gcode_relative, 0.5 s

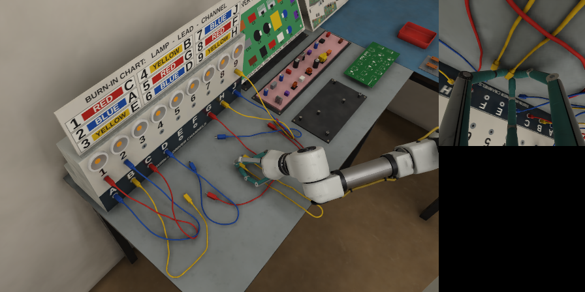R 538 -262 13, 68 -4 -73, 7 100 0, 11, tips 0 -16 199, 6 6 196, -9 6 198. Base. Camera 266 264 957, 32 -48 -82, -82 -57 1

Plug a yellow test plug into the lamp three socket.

G91 G1 X0.1 Y0.5 Z32.7 A-0.1 B0.6 C-0.4 S13.3
M100 (thumb) 0.0 14.0 -6.4
M100 (index) -14.7 -11.9 -7.8
M100 (middle) 11.8 -10.6 -6.9
